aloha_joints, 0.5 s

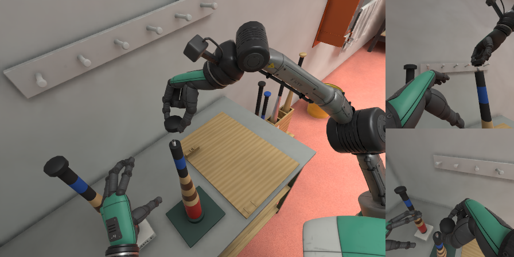R joints 150 14 -82 53 -72 82 -120, 564 37 512, -2 55 -84, 100 1 -1, 24, tips 15 18 124, 15 70 125, 6 45 63, -10 42 56, -22 42 51. L joints 80 75 -31 124 70 -31 60, 541 162 412, 55 -71 -44, -66 -5 -75, 96, tips 15 12 123, 21 -106 124, 4 -106 125, -13 -107 122, -28 -104 102. Torso joints 143. Base. Camera 265 175 839, 57 -35 -75, -63 -77 -11
[1.400, 1.312, -0.543, 2.171, 1.219, -0.537, 1.049, 1.00, 0.015, 0.012, 0.123, 0.021, -0.106, 0.124, 0.004, -0.106, 0.125, -0.013, -0.107, 0.122, -0.028, -0.104, 0.102, 2.611, 0.245, -1.437, 0.921, -1.259, 1.432, -2.099, 0.25, 0.015, 0.018, 0.124, 0.015, 0.070, 0.125, 0.006, 0.045, 0.063, -0.010, 0.042, 0.056, -0.022, 0.042, 0.051, 0.143, 0.000, 0.000, 0.000]

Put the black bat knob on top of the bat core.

[1.400, 1.310, -0.544, 2.171, 1.217, -0.538, 1.049, 1.00, 0.015, 0.012, 0.123, 0.021, -0.106, 0.124, 0.004, -0.106, 0.125, -0.013, -0.107, 0.122, -0.028, -0.104, 0.102, 2.629, 0.248, -1.431, 1.009, -1.263, 1.422, -2.009, 0.09, 0.016, 0.037, 0.120, 0.017, 0.052, 0.120, 0.006, 0.045, 0.063, -0.010, 0.042, 0.056, -0.022, 0.042, 0.051, 0.143, 0.000, 0.000, 0.000]
